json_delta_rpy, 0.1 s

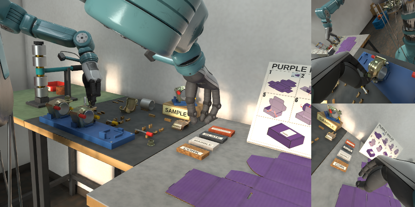R 520 -242 147, 0 0 -100, 100 0 0, 17, tips 15 31 124, 21 62 126, 4 63 125. L 416 181 98, 0 1 -100, -1 100 1, 5, tips 15 -33 124, 16 -59 125, 7 -45 63. Base. Camera 76 -669 335, 57 78 -25, 82 -57 6

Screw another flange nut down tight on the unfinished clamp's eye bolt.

{"right": {"grip": 0.18}, "left": {"rotation": {"roll": 0.1, "pitch": 0.0, "yaw": -11.4}, "grip": 0.00}}
